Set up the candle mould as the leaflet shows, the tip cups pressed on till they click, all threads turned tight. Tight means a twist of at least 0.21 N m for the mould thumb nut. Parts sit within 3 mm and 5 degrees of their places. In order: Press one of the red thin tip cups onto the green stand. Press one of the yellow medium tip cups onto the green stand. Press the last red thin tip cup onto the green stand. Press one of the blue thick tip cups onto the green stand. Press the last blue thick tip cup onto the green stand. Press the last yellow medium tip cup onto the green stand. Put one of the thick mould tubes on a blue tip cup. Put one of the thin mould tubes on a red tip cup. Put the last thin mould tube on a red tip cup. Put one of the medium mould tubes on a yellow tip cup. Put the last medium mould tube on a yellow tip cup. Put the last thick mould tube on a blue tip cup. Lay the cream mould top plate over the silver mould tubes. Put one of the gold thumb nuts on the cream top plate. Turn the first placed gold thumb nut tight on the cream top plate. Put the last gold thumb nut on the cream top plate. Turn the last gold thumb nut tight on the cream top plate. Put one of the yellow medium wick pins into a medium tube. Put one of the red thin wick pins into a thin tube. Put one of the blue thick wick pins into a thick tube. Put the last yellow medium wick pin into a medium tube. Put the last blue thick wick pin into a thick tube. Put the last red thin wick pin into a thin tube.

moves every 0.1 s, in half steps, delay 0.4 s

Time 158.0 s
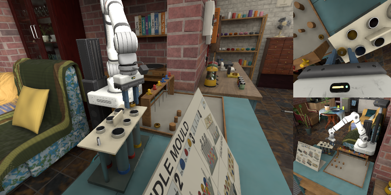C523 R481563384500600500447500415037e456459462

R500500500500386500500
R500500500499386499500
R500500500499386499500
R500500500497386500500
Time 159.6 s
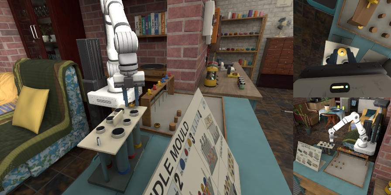C523 R481563384500600500600500503029e456459462

hold
R499500501500546500500
R499500501500592500500
R499500501501612499500
R499500501501614499500
R500500500500614500500
R500500500500614500500
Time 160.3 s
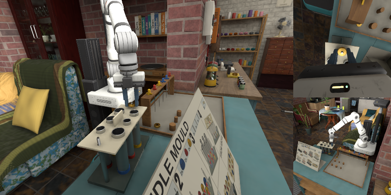C523 R481563384500600500596500472029e456459462

R500500500500614500500
R500500500501614499500
R500500500501614499500
R500500500500614500500
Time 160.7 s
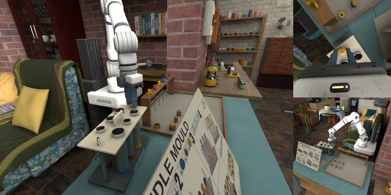C523 R481563384500600500545500411029e456459462

R500500500501614501500
R500500500501614499500
R500500500501614499500
R500500500501614499500
